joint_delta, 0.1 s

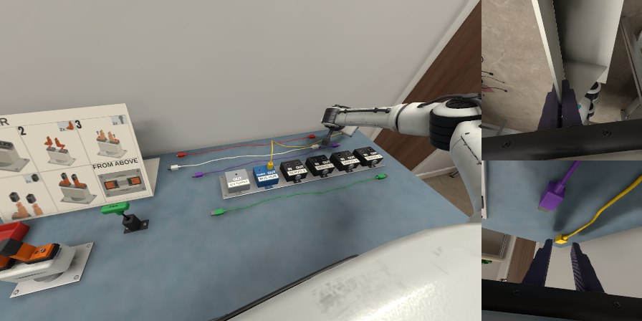R joints 89 56 -123 61 43 -60 -74, 573 -702 886, 27 -77 -57, 94 33 0, 33. L joints 70 112 -119 69 125 -82 -141, 18 616 809, -21 -49 -85, 96 5 -27, 3. Torso joints 362. Base. Head -20 46. Camera 146 -28 1333, 65 -24 -72, -34 -94 0

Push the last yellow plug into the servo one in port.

R465477507423518550479500 L499500502500499499501498 E501500
